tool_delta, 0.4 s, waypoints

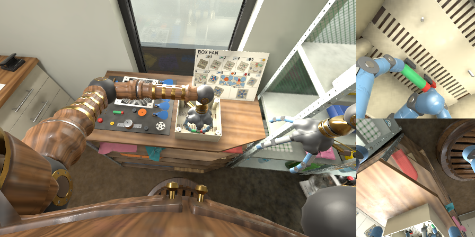R 447 608 222, -14 99 10, -98 -12 -16, 195, tips 0 -110 179, 109 0 179, 0 109 179, -109 0 179. L 108 779 371, -1 99 -11, 9 11 99, 96, tips 0 142 158, 39 0 181, 0 26 114, -40 0 181. Base. Head 6 60. Camera 820, 0 87 49, 100 0 0

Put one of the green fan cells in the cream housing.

R500500500500500500500t500500500i500500500m500500500r500500500 L500500504500500500501t500500500i501500499m500500500r500500498 B500500500 E499500
